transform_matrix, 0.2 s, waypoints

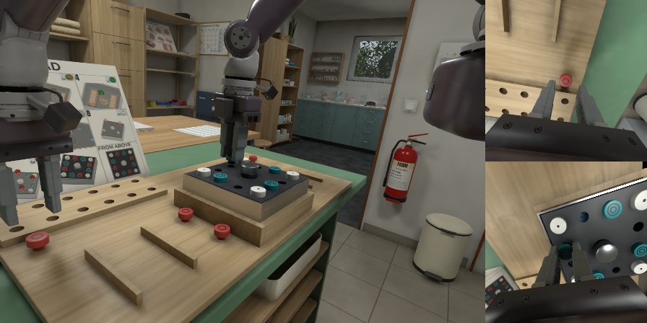R 471 84 109, 0 0 -100, -99 11 0, 24. L 530 428 75, 0 -1 -100, -1 100 -1, 37. Base. Camera 121 534 262, 56 -78 -28, -80 -60 9
right matrix: -0.108 -0.994 0.004 0.471 -0.994 0.108 0.003 0.084 -0.003 -0.004 -1.000 0.109; gripper: 0.024
left matrix: -1.000 -0.009 0.001 0.530 -0.009 1.000 -0.010 0.428 -0.001 -0.010 -1.000 0.075; gripper: 0.037
base: 0.000 0.000 0.000

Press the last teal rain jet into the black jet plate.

right matrix: -0.108 -0.994 0.004 0.471 -0.994 0.108 0.002 0.085 -0.003 -0.003 -1.000 0.108; gripper: 0.012
left matrix: -1.000 -0.009 0.003 0.530 -0.009 1.000 -0.008 0.427 -0.003 -0.009 -1.000 0.069
